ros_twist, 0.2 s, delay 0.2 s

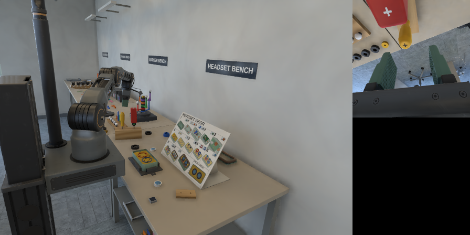R 381 526 262, -12 3 -99, -26 -96 0, 54. Base. Camera -55 -869 610, 50 81 -29, 86 -51 5

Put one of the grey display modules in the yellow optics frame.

twist: {linear: {x: 0.000, y: 0.000, z: 0.000}, angular: {x: 0.00, y: 0.00, z: 0.00}}
gripper: {position: 0.054}
cmd_vel: {linear: {x: -0.207, y: 0.000}, angular: {z: 0.00}}
